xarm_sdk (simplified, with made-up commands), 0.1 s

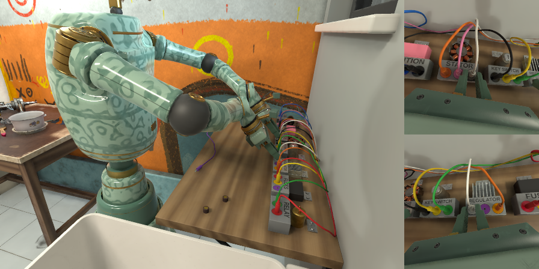R 599 -76 46, 67 -4 -74, -5 -100 0, 18. L 637 99 48, 63 -21 -74, -32 -95 0, 18. Base. Camera 415 -810 433, -9 91 -40, 100 10 0
right.set_servo_cartesian([599.0, -76.2, 45.8, 179.8, -42.0, -2.8])
right.set_gripper_position(139)
left.set_servo_cartesian([637.4, 99.4, 48.1, -179.9, -41.9, -18.5])
left.set_gripper_position(143)
base.move(0.0, 0.0, 0.0)

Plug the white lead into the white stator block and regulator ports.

right.set_servo_cartesian([599.5, -76.1, 46.2, 179.8, -41.9, -2.8])
right.set_gripper_position(186)
left.set_servo_cartesian([637.4, 99.1, 48.3, -179.9, -41.9, -18.5])
left.set_gripper_position(185)
base.move(0.1, 0.1, 0.0)
